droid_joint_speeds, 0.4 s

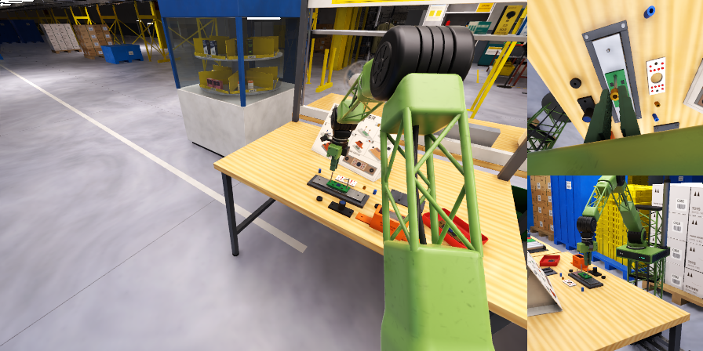R joints -15 41 87 0 52 -57, 912 225 106, 0 0 -100, 95 -30 0, 13. Torso joints 608. Base. Camera 22 226 666, 76 29 -58, 35 -94 0

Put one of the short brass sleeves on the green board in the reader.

[0.00, 0.03, 0.03, 0.00, -0.06, 0.00, 0.92, 0.000, 0.000, 0.000, 0.000]
